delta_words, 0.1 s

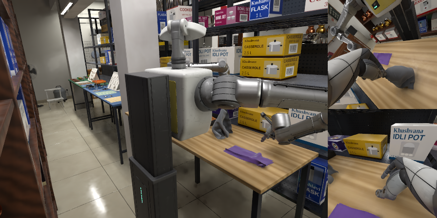R 549 520 1081, -31 82 48, 84 0 54, 24, tips 14 23 134, 16 79 136, 7 47 80, -11 43 71. L 389 381 1343, 7 100 -1, 14 0 99, 0, tips 19 -53 133, 17 -66 135, 7 -49 67, -11 -47 60. Base. Camera 597, -2 28 96, 100 6 0

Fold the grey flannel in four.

R right 0t500499500i500500500m500500499r500500500 L left 9 down 15 away 14 ccw 3 open 1t501485494i503517494m500500501r500501500 B500500500
